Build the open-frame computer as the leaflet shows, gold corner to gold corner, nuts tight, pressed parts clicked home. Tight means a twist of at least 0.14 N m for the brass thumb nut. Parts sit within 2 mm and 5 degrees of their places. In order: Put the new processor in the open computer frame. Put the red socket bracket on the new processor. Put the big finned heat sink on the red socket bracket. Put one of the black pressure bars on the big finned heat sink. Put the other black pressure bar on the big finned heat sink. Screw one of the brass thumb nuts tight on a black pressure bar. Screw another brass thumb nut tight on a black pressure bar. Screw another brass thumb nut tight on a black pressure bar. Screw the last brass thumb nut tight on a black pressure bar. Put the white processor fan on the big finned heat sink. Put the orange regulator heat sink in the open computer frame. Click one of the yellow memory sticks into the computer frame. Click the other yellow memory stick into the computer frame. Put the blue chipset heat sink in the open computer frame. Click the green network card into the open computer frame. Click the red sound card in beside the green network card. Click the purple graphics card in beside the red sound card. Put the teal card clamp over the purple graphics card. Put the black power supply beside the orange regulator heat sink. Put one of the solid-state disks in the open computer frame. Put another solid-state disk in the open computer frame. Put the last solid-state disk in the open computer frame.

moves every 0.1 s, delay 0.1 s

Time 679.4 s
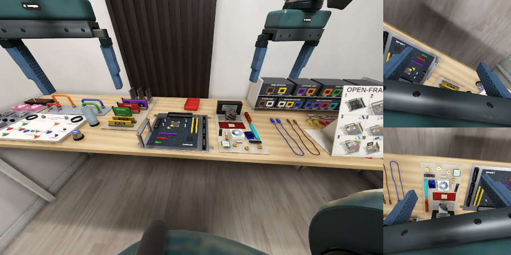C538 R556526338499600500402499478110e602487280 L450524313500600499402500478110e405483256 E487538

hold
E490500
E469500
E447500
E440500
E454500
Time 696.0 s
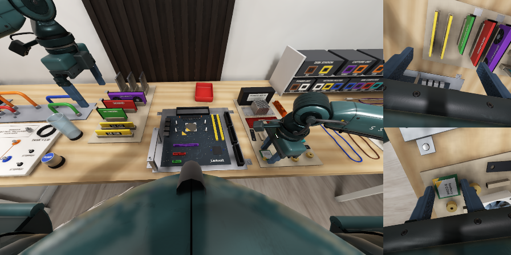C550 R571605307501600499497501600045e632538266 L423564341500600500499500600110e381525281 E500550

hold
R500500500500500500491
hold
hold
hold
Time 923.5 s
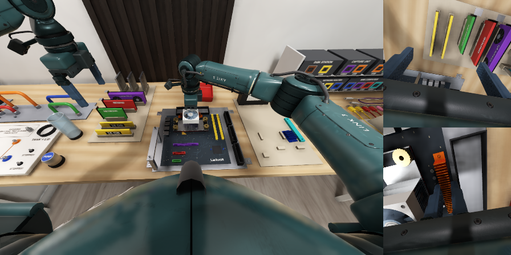C550 R502603357501600500497500600014e564547316 L423563341500600500499500600110e381524282 E500550

R500508500
R500503500
R500500500
R500499500
hold
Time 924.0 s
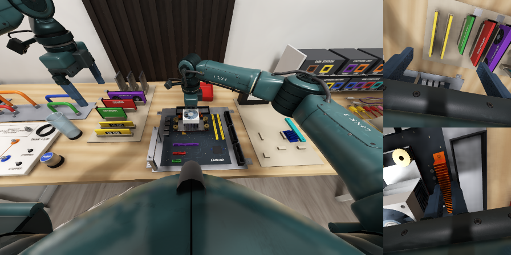C550 R503602356501600500497500600014e565547315 L423563341500600500499500600110e381524281 E500550

hold
R500499500500500500510 L500508500500500500460
R500497500500500500506 L500516500500499500460
R500490500 L499525500500499500460
R500481500 L500533500500500501460
R500470500 L500538500500500501460
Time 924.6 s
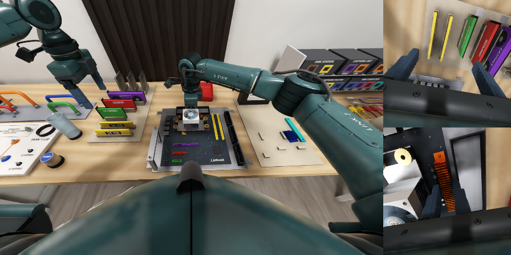C550 R503601357501600500497500600020e565546315 L423569341500600500498500600088e380527281 E500550

R501461500 L500540500500500500460
R504454499 L500536499500500500460
R510452498500499500500 L500530500501499500460
R526466493 L500521500
R542483489499499499500 L500514500500500500500
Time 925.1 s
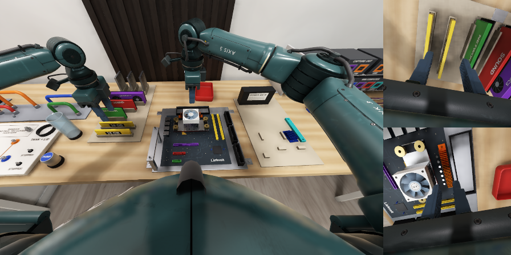C550 R505578356500600500497500600020e567535316 L423589341499600500497500600043e379534281 E500550

R550496487499498500500 L501507500
R551503486500498500530
R551510486500498500500 L500500500
R551514487
R550516487499499500500
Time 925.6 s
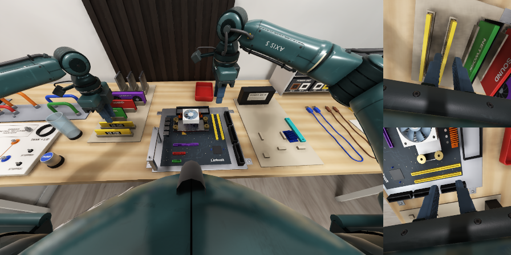C550 R530576349500600500494500600034e592535309 L423593341500600500497500600021e379535281 E500550

R549516487499498499500
R549516487
R549516487500499500500
R549516487500498500500
R549516487
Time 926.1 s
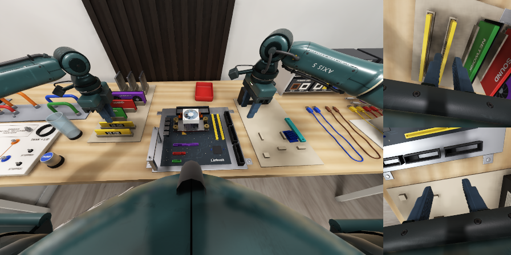C550 R558585341500600500491500600050e614540293 L423593341500600500497500600021e379535281 E500550

R549516487499499500500
R550515487500498500500
R549515487
R548515488500499499500
R542514489499499499500
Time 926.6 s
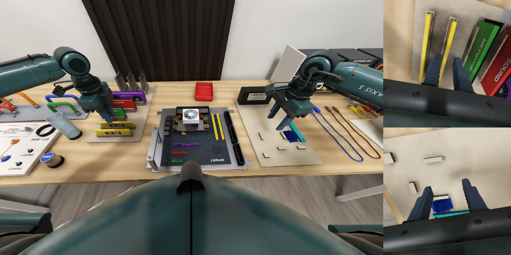C550 R585593333500600500488500599050e629542272 L423593341500600500497500600021e379535281 E500550

R534511491499499500500
R525508494500499500500
R516506496
R508503498
hold
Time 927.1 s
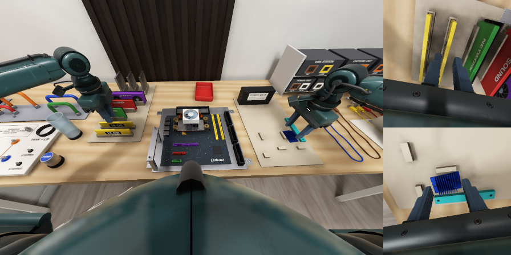C550 R602599329500600499486501599050e633542261 L423593341500600500497500600021e379535281 E500550

hold
hold
L500506499500501500500
L499512498500502499500
L499515498
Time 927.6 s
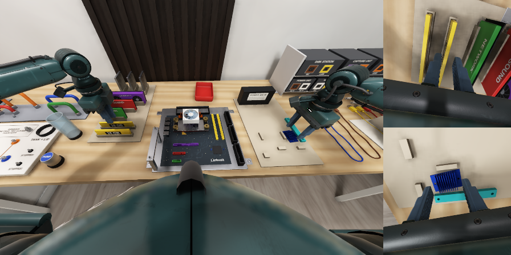C550 R603599329500600499486501599050e633542260 L423594341500600500498500600021e379535281 E500550

L500514499e500500499
L500513500
L500510500
L500507500
L500503500
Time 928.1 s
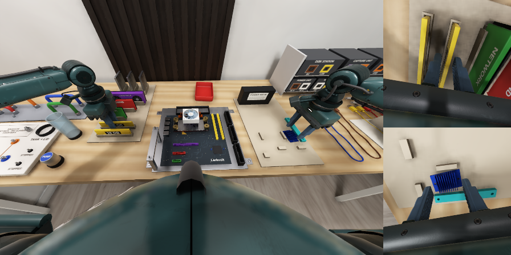C550 R603599329500600499486501599050e633542260 L423601340500600500499500600021e379536280 E500550

hold
L500500500500500500479
hold
hold
hold
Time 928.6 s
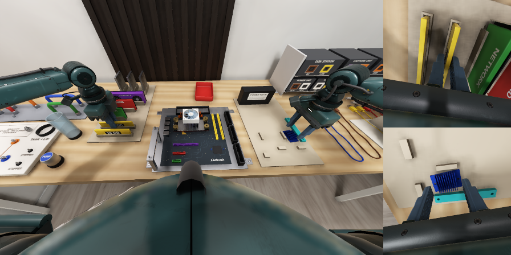C550 R603599329500600499486501599050e633542260 L423601340500600500499500600008e379537280 E500550

hold
hold
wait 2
L500491501
L502482501501501500500
L511475501501505500500
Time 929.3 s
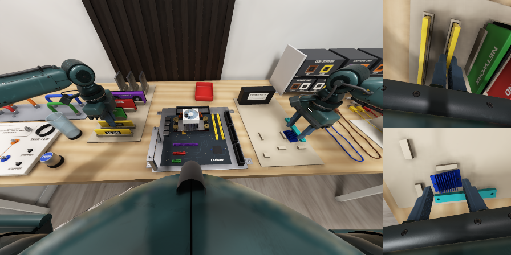C550 R603599329500600499486501599050e633542260 L423599340500600500499500600006e379536280 E500550

L521473500500509500500
L531477501500513501500
L538483501500516500500
L540487501500517500500
L540488501500517500500e520490522
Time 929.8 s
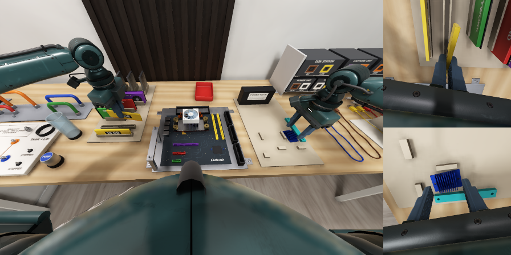C550 R603599329500600499486501599050e633542260 L438587341500600501522499598006e384532287 E500550

L540489501500517500500
L540490501500517500500
L540490501500518499500
L540490501500518500500
L540490502500517500500
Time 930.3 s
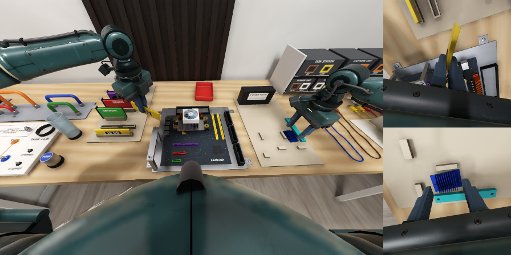C550 R603599329500600499486501599050e633542260 L460581341500600500553499585006e396529299 E500550

L540490502500517500500
L540491501500517500500e530491516
L540491501500517500500
L540492501500517500500
L540493501500517499500
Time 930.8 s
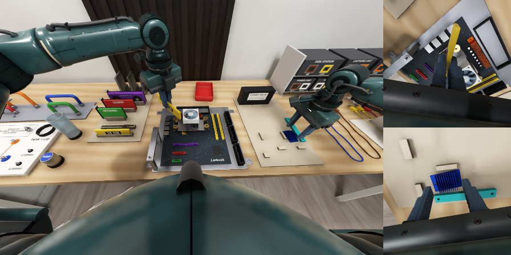C550 R603599329500600499486501599050e633542261 L483576342500600500578500563006e414525309 E500550

L540495501500517499500
L539498501500517500500
L539500501501517500500e536498507
L540501501501517500500e537498505
L540505502500517500500e539502504
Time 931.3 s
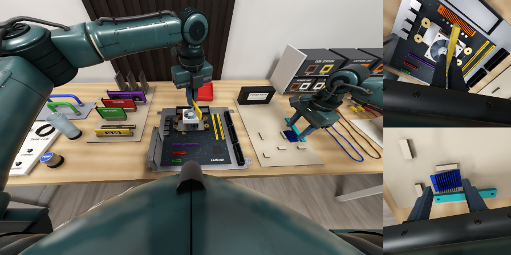C550 R603599329500600499486501599050e633542260 L505574342500600500594500534006e433524315 E500550

L539512502500517499500e538507503
L537524501500516499500e534512501
L533532501501515500500
L523534501501510500500
L512531501500505500500
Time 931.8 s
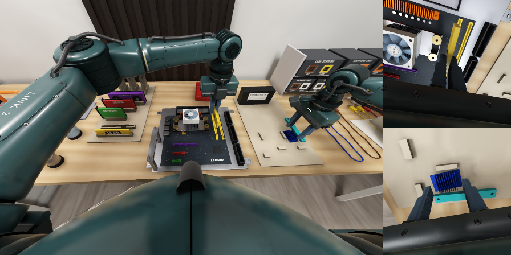C550 R603599329500600499486501599050e633542260 L525586343500600500600500504006e454529316 E500550

L504524501
L501517500
L499509500
hold
hold
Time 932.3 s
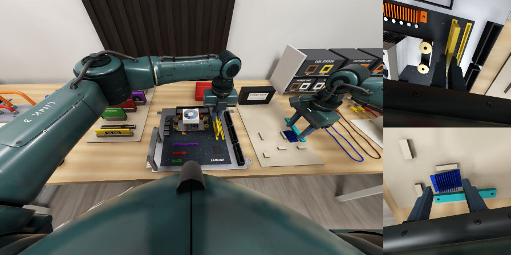C550 R603599329500600499486501599050e633542260 L527596343500600500600500501006e457536315 E500550

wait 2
L500502500
L500504500
L500505500500500499500
L500505500
L500505500
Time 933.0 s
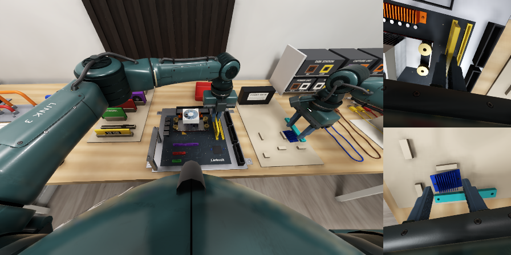C550 R603599329500600499486501599050e633542260 L527598343501600500600499502006e457537316 E500550

L500505499
hold
L500502500
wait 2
L500506500
L500510500
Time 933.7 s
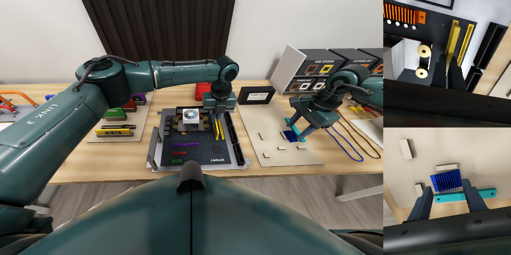C550 R603599329500600499486501599050e633542260 L527599343501600500600499502006e457538316 E500550

L500515500
L500519500
hold
R501501501
L500512500
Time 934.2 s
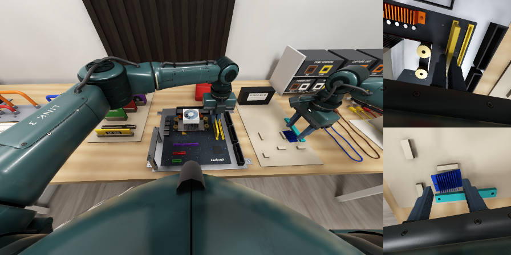C550 R603599329500600500486501599050e634542261 L527600344501600500600499502006e458539316 E500550

L500506500
L500502500
L500499500
L500498500
hold
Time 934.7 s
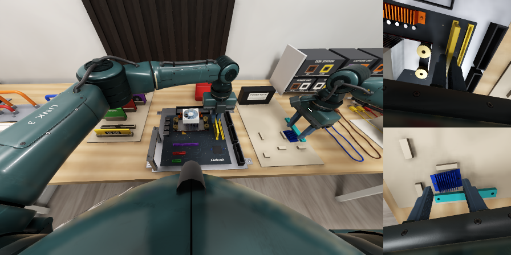C550 R603599329500600499486501599050e633542260 L527599343501600500600499502006e457539315 E500550

hold
L500499500
L500500500500500500510
L500500500500500500507e500496500
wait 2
L500499500
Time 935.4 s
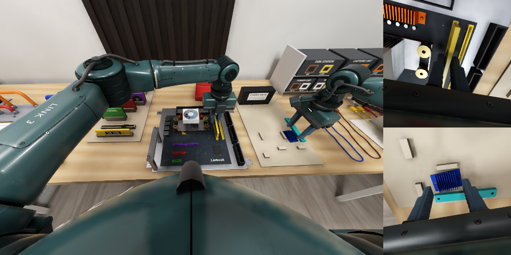C550 R603599329500600499486501599050e633542260 L527599343501600500600499502013e457538316 E500550

L500491500
L499481500
L494472499500498500500
L488465498500495500500
L476466497500489500500
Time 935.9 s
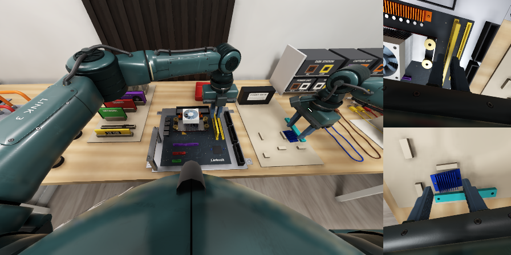C550 R603599329500600499486501599050e633542260 L525590343501600500600499504013e456534316 E500550

L465471495500485500500e463482500
L460482495500483500500e458486498
L458491495499482500508e460493497
L458498495499482500500e460498495
L458500495500482500500e461499493
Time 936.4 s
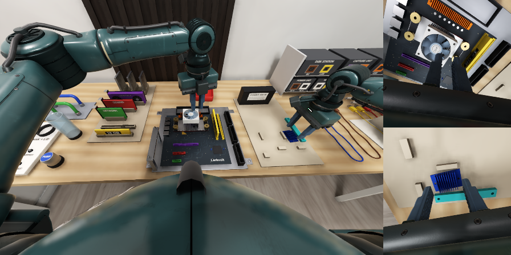C550 R603599329500600499486501599050e633542260 L505578341501600500594499534021e436526315 E500550

L459501495500482501500e463500491
L459502495499482501500e464500489
L459504495499482500500
L458506495500482500500
L458509495500482500500
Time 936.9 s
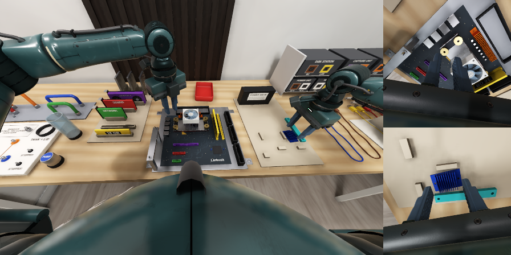C550 R603599329500600499486501599050e633542260 L482580338501600501577499564021e414527310 E500550

L459509495499482500500
L459509495499482500500
L459510495500482501500e469502477
L459510494500482501500
L459509495499483500500
